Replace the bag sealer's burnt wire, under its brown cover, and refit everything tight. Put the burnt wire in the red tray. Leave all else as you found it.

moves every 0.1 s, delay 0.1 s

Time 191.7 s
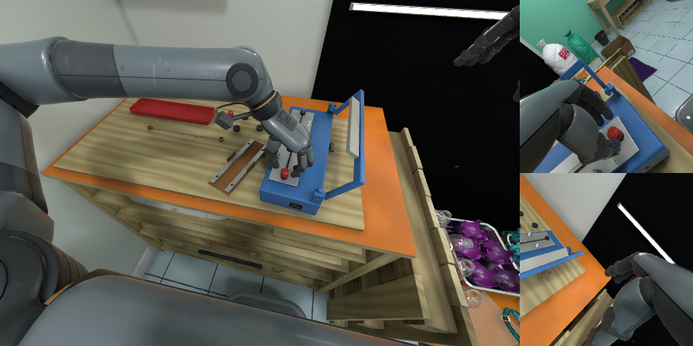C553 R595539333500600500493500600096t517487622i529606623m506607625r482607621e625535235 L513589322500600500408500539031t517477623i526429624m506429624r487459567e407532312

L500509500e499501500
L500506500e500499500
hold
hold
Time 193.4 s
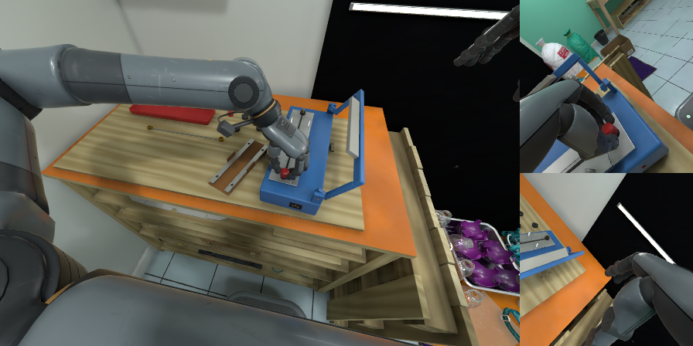C553 R595539333500600500493500600096t517487622i529606623m506607625r482607621e625535235 L513592323500600500408500539012t516468623i525439624m506441624r487459565e407532312

L500497499t506461479r500500497
L500492499t507461479i498521491m500521489r500500497
L500486499r500500497
L500483499i498522491r500500497
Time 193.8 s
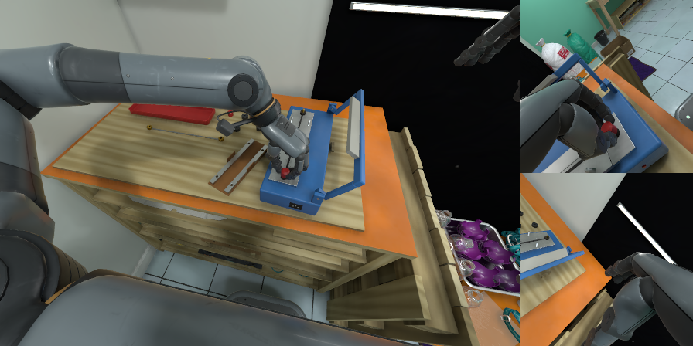C554 R595539333500600500493500600096t517487622i529606623m506607625r482607621e625535235 L513590322500600499408500539010t516466622i525439624m506441624r487459562e407532311

L500487499
L500488500t506463480i498523490m500521488r500499497
L500491501
hold
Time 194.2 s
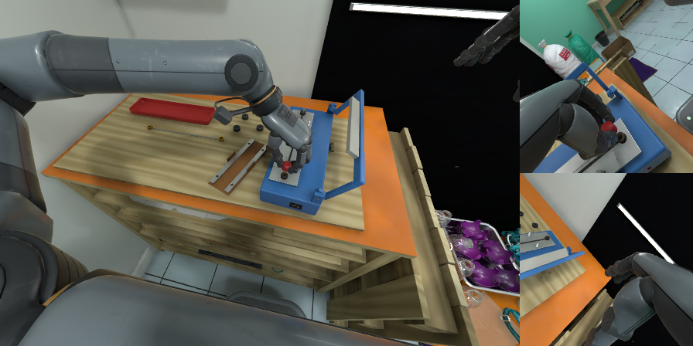C553 R595539333500600500493500600096t517487622i529606623m506607625r482607621e625535235 L513584322500600500408500539010t518466622i525438625m506441625r487459559e406530311

Lr500499498
hold
L500500500
L494499502500498500500t503469485i498520492m500517490r500499500
L484498505500495500500t503473488i499517493m500515492
